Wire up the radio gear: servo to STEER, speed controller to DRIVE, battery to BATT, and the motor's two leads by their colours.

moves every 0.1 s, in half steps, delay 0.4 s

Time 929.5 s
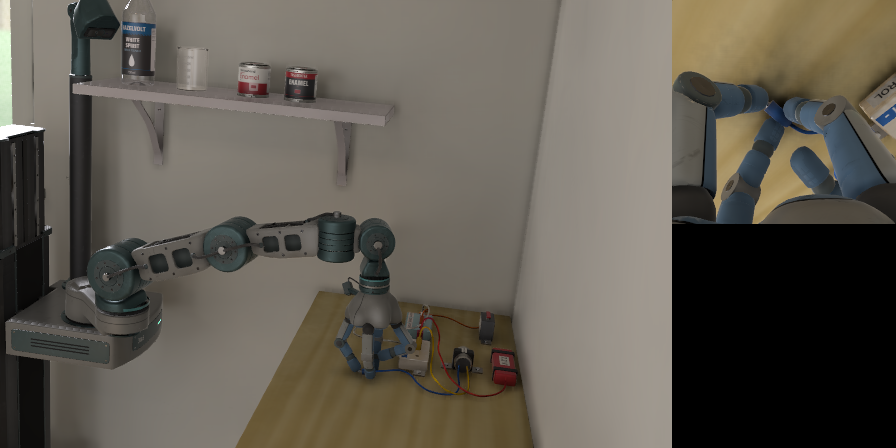C515 R532665601507600499597493475033t500468656i513500661m500521624r487500661e459612617

Rr499500498
Ri496500497r503500497
Ri492500495r508500495
Ri489500494r513500493
hold
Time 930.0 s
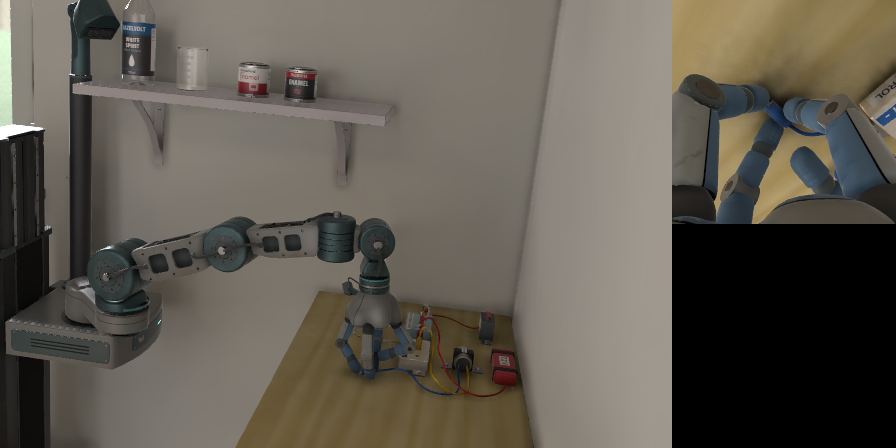C515 R532665601507600499597493475032t500469658i514500659m500521624r485500660e459612617

Rt500499500i495500500r507500499
R502492500500500496500i493500499r509500499
R502478500497500492500i492500499
R502466500497500488500i489500497r513500496
R502464500497500488500i486500494r516500492
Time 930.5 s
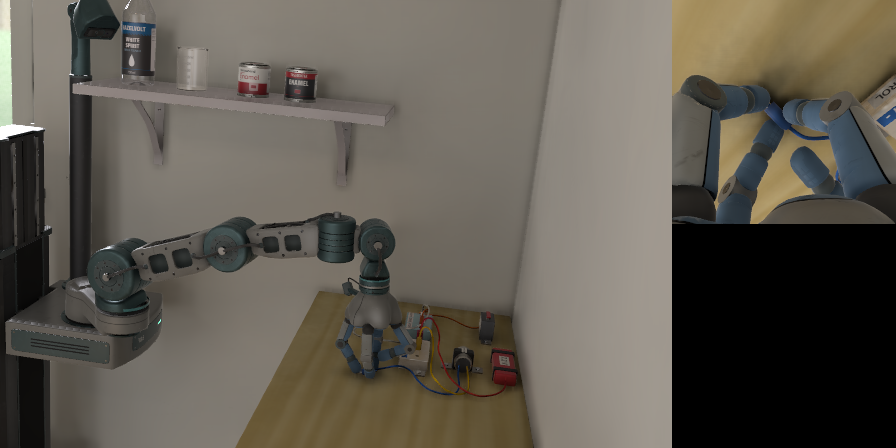C515 R532665601507600499597493475032t500470658i513500658m500521624r486500658e459612617

R502474500497500492500i485500492r514500493
R502488500500500496500
hold
hold
Rt500503500i496500497r502500497
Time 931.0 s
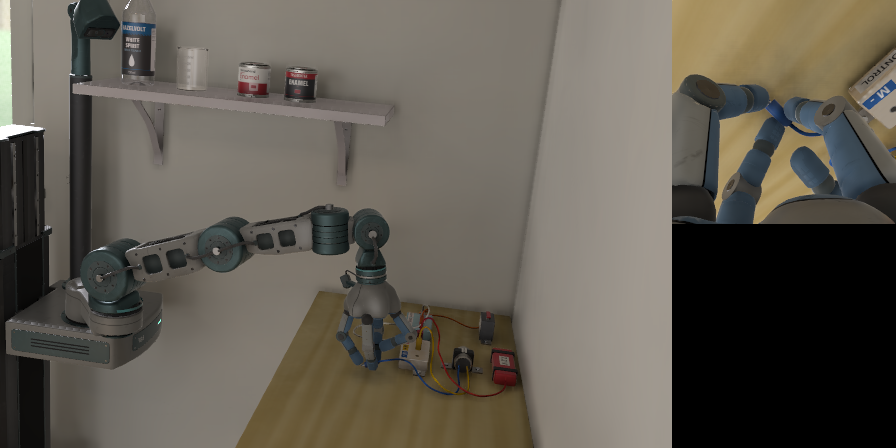C515 R533658601515599496596485475032t500469658i513500661m500521624r488500661e456613616

Rt500513502i498500497r500500498
Rt500514501r500500498
Rt500515499i495500496r504500496
Rt500518496i492500495r508500495
Rt500520493i497500499r505500498
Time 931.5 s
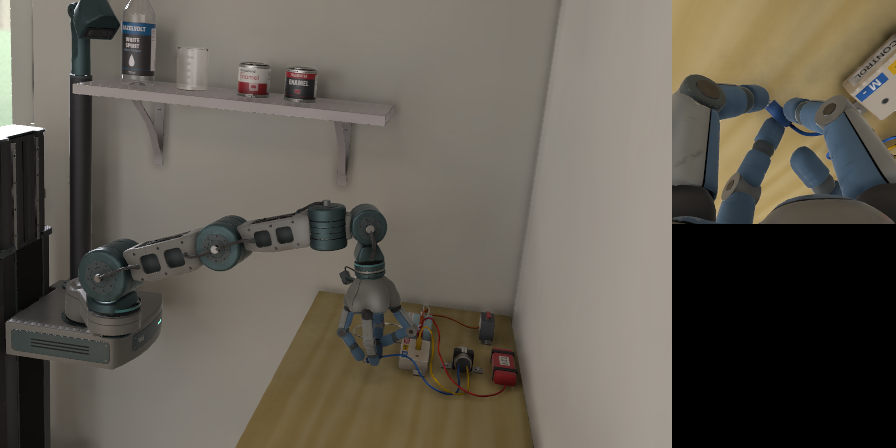C515 R533657601516599496595484475031t500471658i513500660m500521624r486500660e455612616

Rt500512495i500500501r502500500
Rt500508495
Rr501500500
hold
hold
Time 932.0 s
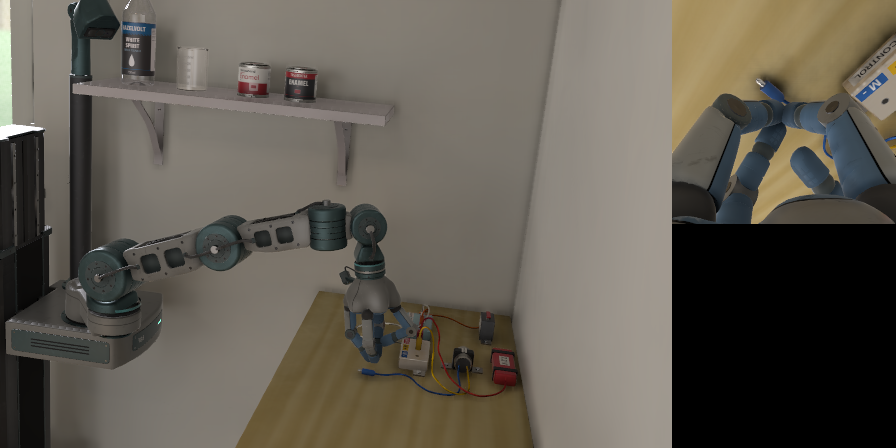C515 R533657601516599496595484475012t500490659i510500657m500521624r489500657e455612616

Rt500489498i508500500r493500500
hold
Rt500486500
Rt500488501
hold
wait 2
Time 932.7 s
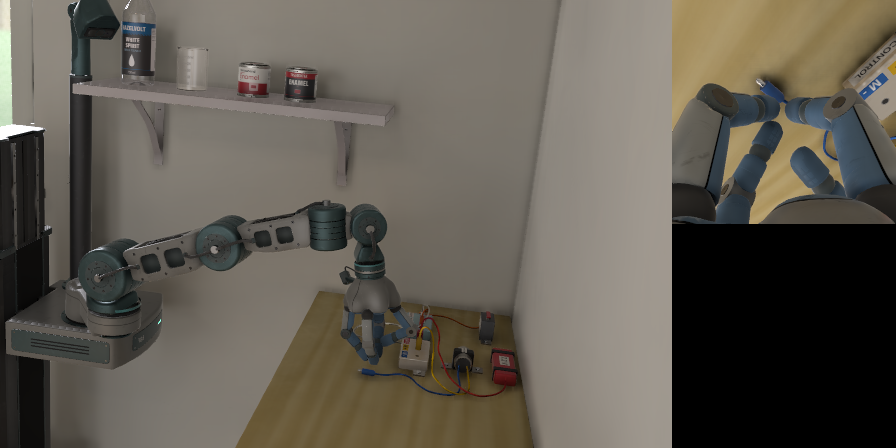C515 R533657601516599496595484475024t500478656i517500657m500521624r483500658e455612616

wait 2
R500506500500500502500
R500512502501502506500
R500520502501504510500
R498522502503504512500
R498522500503502510500
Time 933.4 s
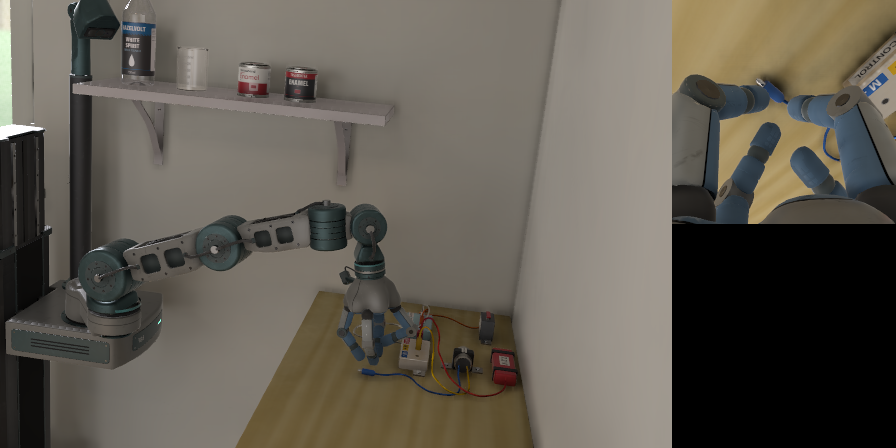C515 R533658601515599496596484475032t500470657i518500657m500521624r482500658e455612616

R500518500501502506500
R500516500
R500512500
hold
R500504500t500499501
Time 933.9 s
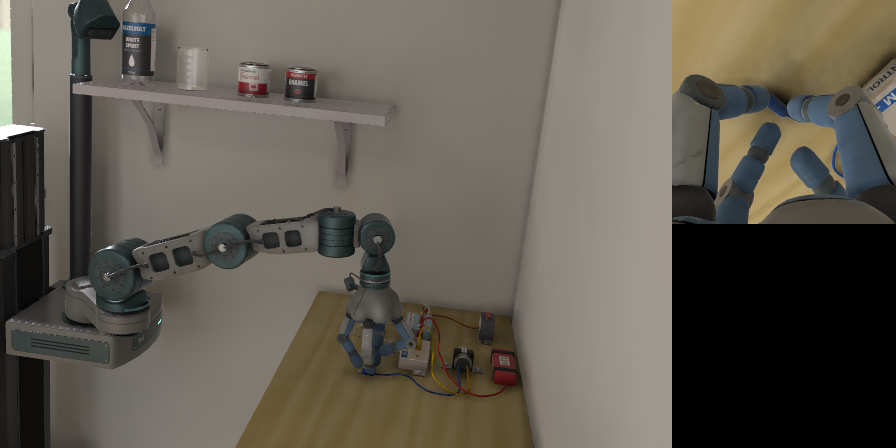C515 R533663601507600498596493472032t500470657i518500657m500521624r482500658e460612618

hold
hold
hold
hold
Rt500500499
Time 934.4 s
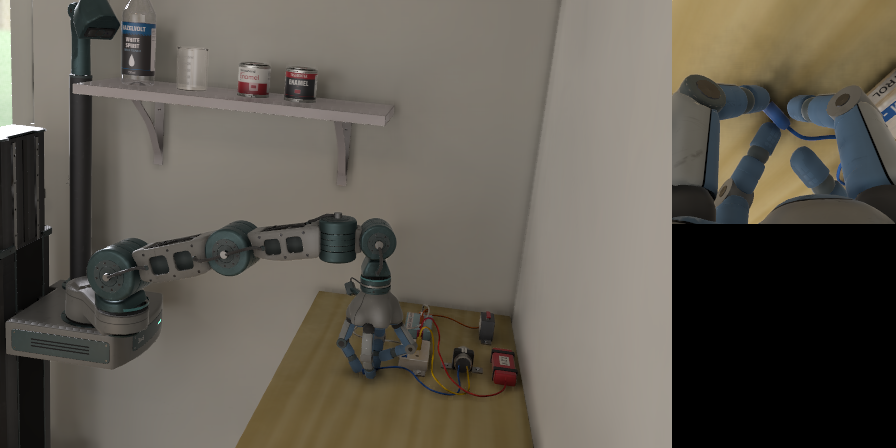C515 R532665601507600498596493472032t500469658i518500657m500521624r482500658e460614617

Rt500501499i496500500r504500500
Rt500501499
hold
hold
Rt500500501i498500500r502500499
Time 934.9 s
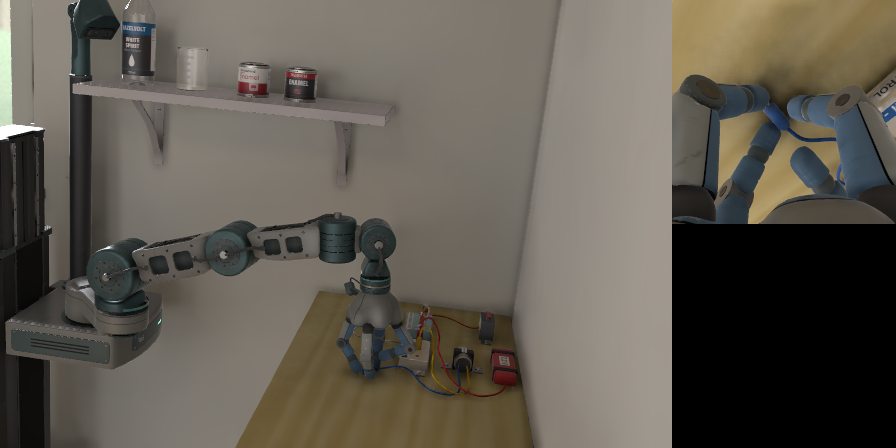C515 R532665602507600498596493472032t500469657i517500657m500521624r483500658e460614617

Ri497500500r503500499
Rt500499502i497500499r504500498
Ri496500499r504500498
Ri496500498r505500498
Rt500498500i496500497
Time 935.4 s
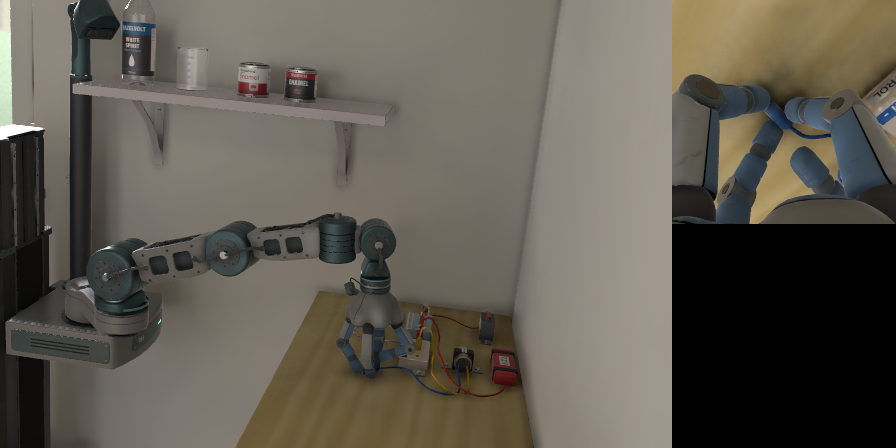C515 R532665601507600498596493472032t500470658i514500658m500521624r486500658e460614617

hold
hold
Rt500500499i493500500r507500500
Ri492500499r508500499
Rt500500498i492500499r508500499
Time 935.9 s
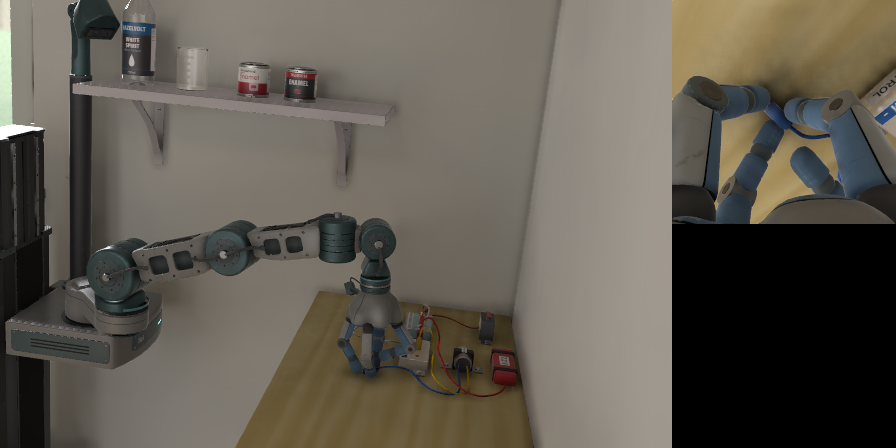C515 R532665601507600498596493472032t500470658i514500658m500521624r486500658e460614617

Rt500501499i490500498r511500497
Ri487500495r514500494
Rt500501501i484500492r515500492
hold
hold
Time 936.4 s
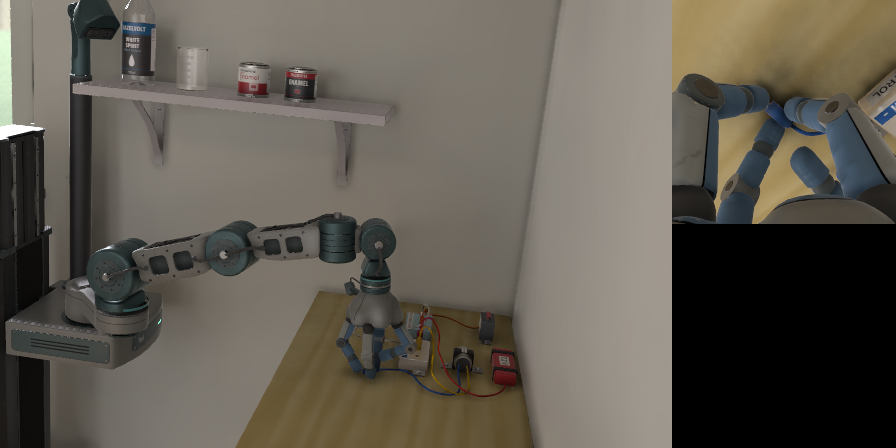C515 R532665601507600498596493472032t500469656i514500660m500521624r487500660e460614617

Rt500499501i496500497r502500497
Ri497500497r500500498
Rt500498501
Ri494500496r505500496
Ri491500494r510500494
